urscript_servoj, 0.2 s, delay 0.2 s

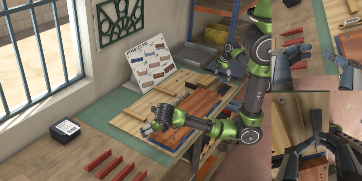R joints 31 -3 108 14 -81 149, 410 -405 83, -22 0 -98, -98 -1 22, 8, tips 0 -12 143, 12 13 145, -12 13 145. L joints 35 -8 116 40 -107 36, 462 358 139, 60 8 -80, -24 -93 -28, 23, tips 0 19 127, 12 -20 129, -12 -21 129. Torso joints 704. Base. Camera -137 1187 1033, 53 -66 -54, -79 -62 -2
servoj([0.5395, -0.0528, 1.8807, 0.2480, -1.4129, 2.6023]) # right
rq_move(239) # right
set_thumb([0.000, -0.012, 0.143]) # right
set_index([0.012, 0.013, 0.145]) # right
set_middle([-0.012, 0.013, 0.145]) # right
servoj([0.6101, -0.1404, 2.0273, 0.6967, -1.8752, 0.6318]) # left
rq_move(209) # left
set_thumb([0.000, 0.019, 0.127]) # left
set_index([0.012, -0.020, 0.129]) # left
set_middle([-0.012, -0.021, 0.129]) # left
set_torso([0.704])
set_base([0.000, 0.000, 0.0000])

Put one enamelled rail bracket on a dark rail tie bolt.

rq_move(222) # right
set_thumb([0.000, -0.017, 0.145]) # right
set_index([0.012, 0.016, 0.146]) # right
set_middle([-0.012, 0.016, 0.146]) # right
servoj([0.5107, -0.1715, 2.0935, 0.2875, -1.8606, 0.0605]) # left
rq_move(202) # left
set_thumb([0.000, 0.022, 0.129]) # left
set_index([0.012, -0.021, 0.130]) # left
set_middle([-0.012, -0.021, 0.131]) # left
set_base([0.000, 0.000, 0.0003])
